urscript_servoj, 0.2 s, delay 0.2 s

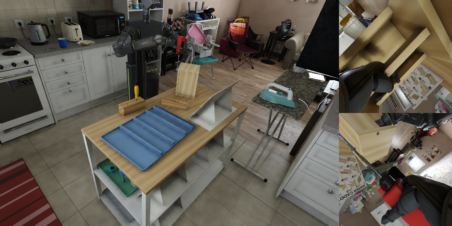R joints 74 54 -64 115 57 -28 -68, 603 -106 1224, 99 13 -5, -14 97 -19, 30, tips 12 -1 106, 22 45 100, 4 38 100, -12 39 99, -24 48 90. L joints 51 33 -88 93 -46 -46 14, 618 70 934, 96 28 -1, -28 95 11, 0, tips 16 -64 75, 20 -50 101, 5 -30 74, -9 -21 60, -24 -89 85. Torso joints 771. Base. Camera 1511 -1261 1646, -54 62 -57, 72 69 7
servoj([1.3000, 0.9464, -1.1203, 2.0041, 0.9994, -0.4899, -1.1920]) # right
rq_move(160) # right
set_thumb([0.012, -0.001, 0.106]) # right
set_index([0.022, 0.045, 0.100]) # right
set_middle([0.004, 0.038, 0.100]) # right
set_ring([-0.012, 0.039, 0.099]) # right
set_little([-0.024, 0.048, 0.090]) # right
servoj([0.8860, 0.5716, -1.5334, 1.6299, -0.7983, -0.7955, 0.2510]) # left
rq_move(255) # left
set_thumb([0.016, -0.064, 0.075]) # left
set_index([0.020, -0.050, 0.101]) # left
set_middle([0.005, -0.030, 0.074]) # left
set_ring([-0.009, -0.021, 0.060]) # left
set_little([-0.024, -0.089, 0.085]) # left
set_torso([0.771])
set_base([0.000, 0.000, 0.0000])

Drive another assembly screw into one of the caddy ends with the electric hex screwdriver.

servoj([1.4317, 0.8408, -1.1348, 1.9950, 1.3151, -0.4755, -1.3520]) # right
rq_move(208) # right
set_thumb([0.010, 0.023, 0.108]) # right
set_index([0.016, 0.032, 0.093]) # right
set_middle([0.005, 0.031, 0.095]) # right
set_ring([-0.009, 0.032, 0.093]) # right
set_little([-0.020, 0.042, 0.087]) # right
servoj([0.8742, 0.5683, -1.5249, 1.6207, -0.8362, -0.7971, 0.2862]) # left
set_thumb([0.024, -0.076, 0.051]) # left
set_index([0.017, -0.036, 0.096]) # left
set_middle([0.005, -0.025, 0.064]) # left
set_ring([-0.010, -0.018, 0.053]) # left
set_base([0.000, 0.000, -0.0001])
